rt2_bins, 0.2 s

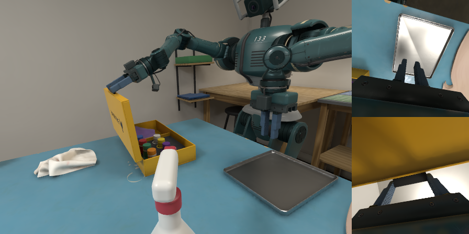R 732 -11 267, 90 6 -42, -6 100 1, 80. L 350 325 126, 0 1 -100, -5 100 1, 20. Base. Camera 792 668 338, -38 -88 -29, -91 41 -6

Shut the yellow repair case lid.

0 117 128 129 128 130 128 81 128 128 128 128 128 128 209 128 128 128
